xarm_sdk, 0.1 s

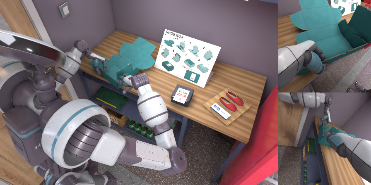R 528 13 951, 5 7 -100, 45 89 8, 34, tips 72 128 91, 38 178 118, 6 187 127. L 583 353 891, -41 -37 -84, -91 27 32, 0, tips 24 -49 151, 29 -67 152, 6 -69 152. Base. Camera -82 -587 1953, 49 42 -77, 60 -80 -6
right.set_servo_cartesian([527.8, 13.1, 951.1, 175.2, 0.5, 153.3])
right.set_gripper_position(246)
right.move_thumb(72.2, 128.0, 91.5)
right.move_index(37.7, 178.2, 118.4)
right.move_middle(5.6, 187.4, 127.3)
left.set_servo_cartesian([583.5, 352.9, 890.9, 158.9, -26.2, -96.8])
left.set_gripper_position(0)
left.move_thumb(24.0, -48.5, 151.4)
left.move_index(28.8, -66.6, 151.8)
left.move_middle(6.4, -69.5, 152.2)
base.move(0.0, 0.0, 0.0)

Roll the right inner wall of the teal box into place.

right.set_servo_cartesian([527.5, 13.6, 950.1, 174.7, 0.3, 153.1])
right.set_gripper_position(244)
right.move_thumb(72.6, 127.8, 91.8)
right.move_index(37.6, 177.5, 119.1)
right.move_middle(6.2, 188.0, 127.3)
left.set_servo_cartesian([580.3, 352.2, 882.0, 158.0, -26.1, -96.6])
left.move_thumb(24.4, -70.1, 142.5)
left.move_index(29.1, -55.8, 147.3)
left.move_middle(6.5, -66.4, 151.1)
base.move(-0.1, 0.0, 0.0)
